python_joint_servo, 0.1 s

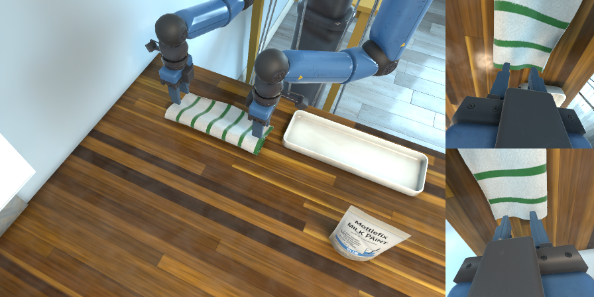R joints -4 -9 118 0 -109 -96, 370 -195 62, 0 0 -100, 99 17 0, 36. L joints -32 -9 118 0 -109 -48, 326 60 61, 0 0 -100, -99 -17 0, 36. Torso joints 831. Base. Camera 835 305 797, -44 -33 -84, -60 80 1
right.servo_j([-0.072, -0.160, 2.063, -0.003, -1.903, -1.672])
right.gripper.move(0.036)
left.servo_j([-0.560, -0.156, 2.059, 0.002, -1.905, -0.844])
left.gripper.move(0.036)
torso.move(0.831)
base.move(0.000, 0.000, 0.000)

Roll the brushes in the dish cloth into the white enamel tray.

right.servo_j([-0.069, -0.161, 2.063, -0.003, -1.901, -1.675])
left.servo_j([-0.563, -0.156, 2.057, 0.002, -1.903, -0.841])
